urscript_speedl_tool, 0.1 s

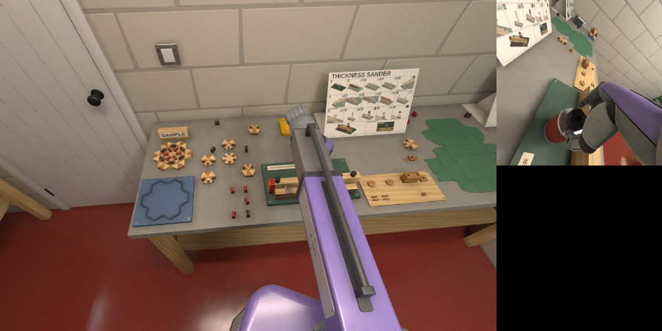R 275 700 577, 0 100 0, 99 0 -16, 29, tips 16 16 121, 15 85 123, 6 35 84, -8 31 75, -17 31 64. Base. Camera 828, 0 80 60, 100 0 0

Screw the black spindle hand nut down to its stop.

speedl(in_tool([0.006, 0.000, -0.006, 0.01, 0.01, -2.05]), a=5)
rq_move(164)
set_thumb([0.000, 0.000, 0.000])
set_index([0.000, 0.000, 0.000])
set_middle([0.003, 0.006, 0.014])
set_ring([0.001, 0.004, 0.016])
set_little([-0.005, 0.009, 0.007])
set_base([0.000, 0.000, 0.00])
